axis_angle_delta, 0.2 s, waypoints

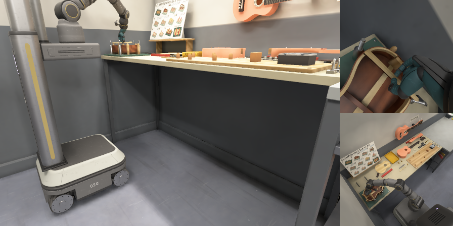R 508 301 891, 5 -21 -98, 3 98 -21, 0, tips 15 29 91, 16 46 91, 5 38 54. Base. Camera -249 -1255 877, 59 74 -32, 78 -62 -1

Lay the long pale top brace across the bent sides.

position: -0.3 0.2 -1.6; rotation: -0.61 0.18 -0.77 4.1; thumb: 0.0 0.4 -0.2; index: 0.1 -0.4 -0.2; middle: 0.0 0.0 0.1
base: 0.0 0.0 0.0
